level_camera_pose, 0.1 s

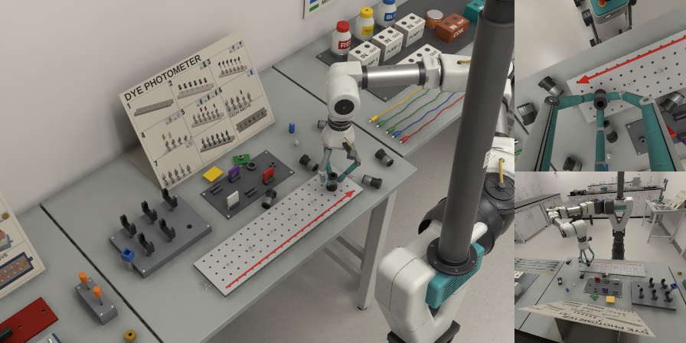R 200 1350 1181, 0 100 0, -98 0 18, 23, tips 0 -17 200, 16 9 199, -16 9 199. Base. Camera 1406, 0 75 67, 100 0 0
R550837545500600500402500518023t500500500i500500500m500500500 B500500500

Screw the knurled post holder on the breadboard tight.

R550837545500600499413500549022t500499500i497499501m499500500
